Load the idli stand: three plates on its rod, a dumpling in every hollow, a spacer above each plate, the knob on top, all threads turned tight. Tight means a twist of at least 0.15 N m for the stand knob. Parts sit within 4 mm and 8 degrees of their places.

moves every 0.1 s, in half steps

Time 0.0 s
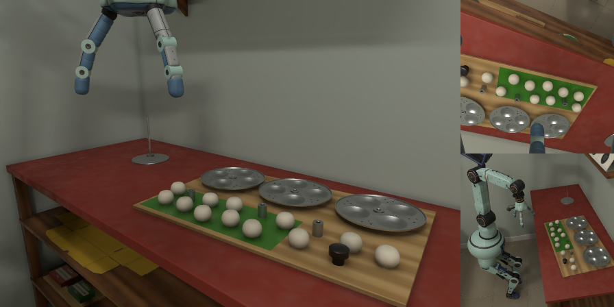C515 R469507368500600500437500578142t500418647i571541647m429541647e384436350

hold
R500496500
R500482500e500482500
R500466500e500464500
R503452502e500454500
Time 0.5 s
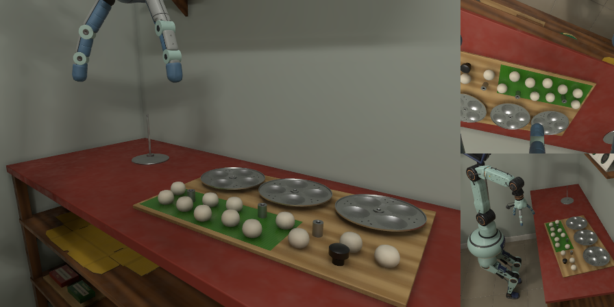C515 R469501368500600501437500578142t500418647i571541647m429541647e384433350

R503444502500500500500e498454499
R500448500e498454499
R500454500e498454499
R502462501e501454498
R502462501e501454498
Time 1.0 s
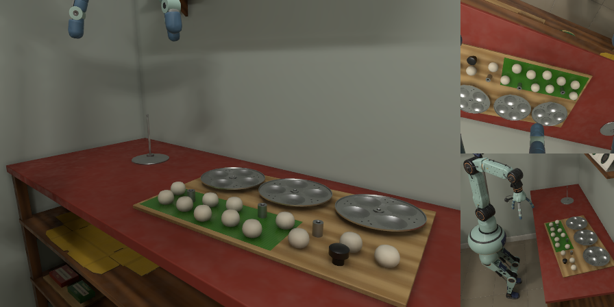C515 R469488368501600501437500578142t500418647i571541647m429541647e384420350

R500468500e499454497
R498478499e501456498
R498496499
hold
hold
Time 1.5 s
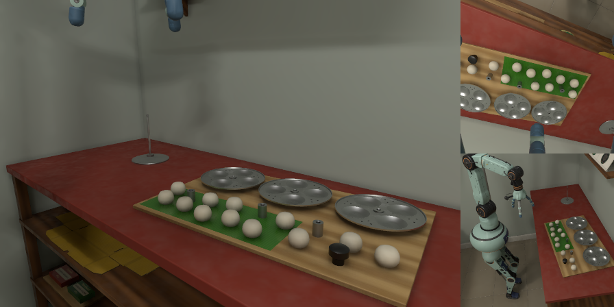C515 R470485368500600500437500578142t500418647i571541647m429541647e385412350

hold
hold
E499503
E495520
E489544
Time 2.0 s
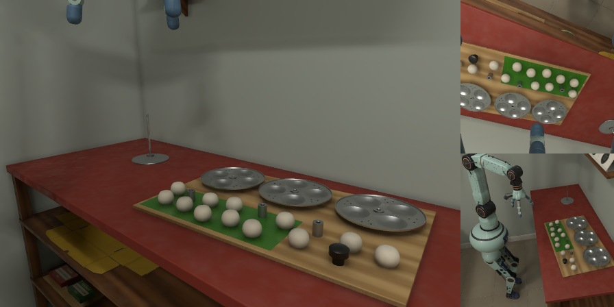C515 R469484368501600501437500578142t500418647i571541647m429541647e384412349

E485561
E486557
E491537
hold
hold
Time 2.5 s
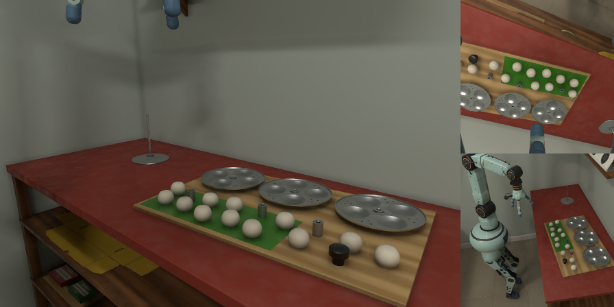C515 R469484368501600501437500578142t500418647i571541647m429541647e384412349

hold
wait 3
B503499503
B513498516
B526496534
B537494547
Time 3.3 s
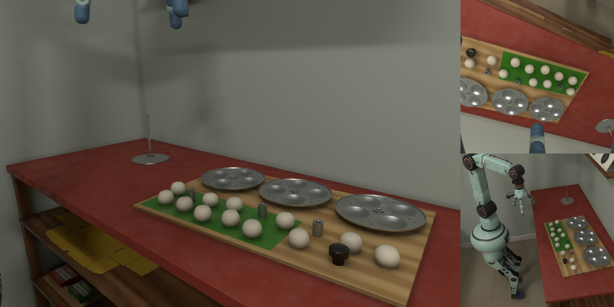C515 R472484374501600501434500575142t500418647i571541647m429541647e389412352

B540493549
R503502502 B533494540
B518497523
hold
hold
